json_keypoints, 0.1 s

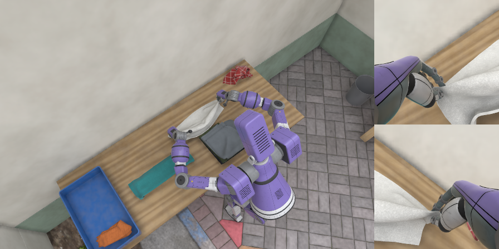R 638 -222 108, 2 0 -100, 100 2 2, 0, tips 16 43 122, 23 58 126, 3 56 125, -13 50 122. L 625 214 104, -1 0 -100, -100 1 1, 0, tips 19 -45 121, 30 -59 125, 4 -56 124, -13 -53 122. Base. Camera -118 572 1983, 36 -23 -90, -61 -79 -5
{"right": {"points": [635.4, -222.2, 227.8, 628.0, -222.6, 107.6, 648.0, -222.3, 108.0], "thumb": [15.7, 43.3, 122.3], "index": [22.5, 58.2, 126.3], "middle": [3.2, 55.7, 125.3], "ring": [-12.9, 50.4, 121.8]}, "left": {"points": [625.7, 214.2, 223.5, 614.8, 214.5, 103.6, 634.8, 214.3, 103.5], "thumb": [19.2, -45.1, 121.2], "index": [30.0, -58.7, 124.9], "middle": [4.1, -55.6, 123.9], "ring": [-12.5, -52.8, 121.7]}, "base": [0.0, 0.0, 0.000]}

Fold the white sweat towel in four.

{"right": {"points": [628.2, -222.1, 254.3, 618.8, -222.4, 134.2, 638.8, -222.1, 134.3], "thumb": [20.4, 76.3, 103.2], "index": [19.1, 32.6, 114.4], "middle": [4.5, 44.4, 119.1], "ring": [-12.9, 50.3, 121.7]}, "left": {"points": [618.0, 215.2, 249.6, 606.6, 215.4, 129.7, 626.7, 215.2, 129.5], "thumb": [20.0, -73.5, 104.1], "index": [20.1, -38.3, 115.7], "middle": [4.7, -46.8, 119.6], "ring": [-12.5, -53.2, 121.7]}, "base": [0.0, 0.1, 0.000]}
